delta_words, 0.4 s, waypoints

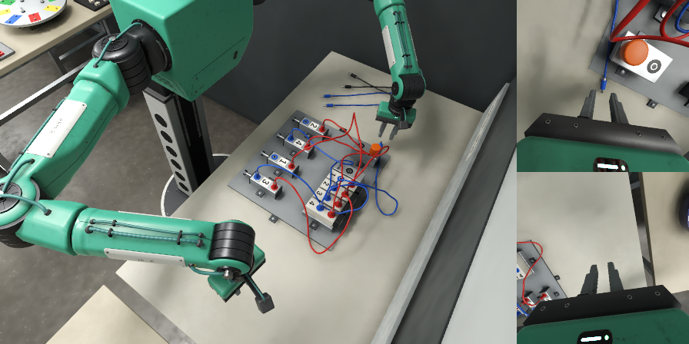R -42 742 218, 2 100 0, -69 1 -72, 20. L 434 887 770, 0 100 0, -94 -1 33, 26. Base. Camera 956, 0 82 57, 100 1 0

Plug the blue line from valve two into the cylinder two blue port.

R left 1 L left 2 down 59 near 1 tipaway 0 B500500500
